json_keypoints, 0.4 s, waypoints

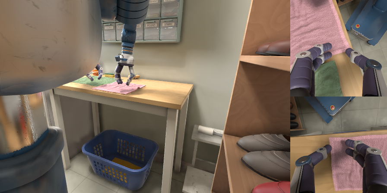R 446 -232 866, -8 13 -99, 62 79 6, 31, tips 0 -25 146, 12 23 146, -12 23 146. L 589 -71 868, -33 -33 -88, -52 85 -13, 31, tips 0 25 146, 12 -23 147, -12 -23 147. Camera -317 -176 1019, 93 -22 -29, -22 -98 2
{"right": {"points": [455.5, -247.8, 985.0, 430.6, -252.1, 865.0, 461.9, -212.3, 867.8], "thumb": [0.0, -24.7, 145.6], "index": [11.5, 22.9, 146.4], "middle": [-11.5, 23.3, 146.3]}, "left": {"points": [628.1, -30.4, 974.6, 575.7, -49.0, 865.2, 602.2, -92.0, 871.7], "thumb": [0.0, 24.7, 145.7], "index": [11.5, -23.4, 146.7], "middle": [-11.5, -23.3, 146.7]}}

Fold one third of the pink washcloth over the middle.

{"right": {"points": [454.7, -245.6, 939.6, 431.6, -251.3, 819.3, 462.8, -211.2, 822.1], "thumb": [0.0, -25.0, 145.7], "index": [11.5, 23.3, 146.5], "middle": [-11.5, 23.7, 146.4]}, "left": {"points": [616.8, -37.0, 927.8, 563.2, -58.1, 819.4, 590.0, -100.9, 826.5], "thumb": [0.0, 24.6, 146.0], "index": [11.5, -23.7, 146.8], "middle": [-11.5, -23.7, 146.8]}}
